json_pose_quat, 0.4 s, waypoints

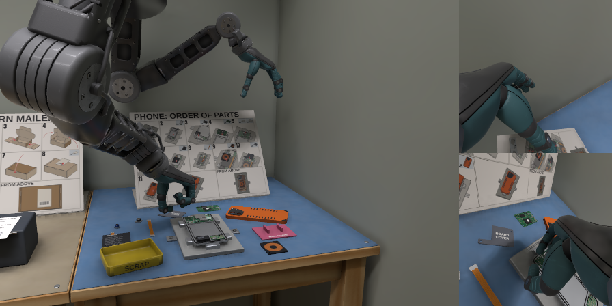R 112 59 40, 5 3 -100, 90 43 5, 11, tips 18 29 106, 17 65 108, 6 43 74, -10 40 66. L 402 220 328, 0 0 -100, -100 0 0, 96, tips 15 12 123, 21 -106 124, 4 -106 125, -13 -107 122. Base. Camera -23 -805 368, 30 93 -20, 95 -30 1
{"right": {"position": [0.112, 0.059, 0.040], "rotation": [0.012, 0.535, 0.844, 0.024], "gripper": 0.011, "thumb": [0.018, 0.029, 0.106], "index": [0.017, 0.065, 0.108], "middle": [0.006, 0.043, 0.074], "ring": [-0.010, 0.040, 0.066]}, "left": {"position": [0.402, 0.220, 0.328], "rotation": [0.000, 0.707, -0.707, 0.000], "gripper": 0.096, "thumb": [0.015, 0.012, 0.123], "index": [0.021, -0.106, 0.124], "middle": [0.004, -0.106, 0.125], "ring": [-0.013, -0.107, 0.122]}, "base": [0.000, 0.000, 0.000]}

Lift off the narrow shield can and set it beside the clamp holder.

{"right": {"position": [0.168, 0.025, 0.034], "rotation": [0.010, 0.699, 0.715, 0.011], "gripper": 0.012, "thumb": [0.018, 0.028, 0.106], "index": [0.017, 0.066, 0.108], "middle": [0.006, 0.043, 0.075]}}
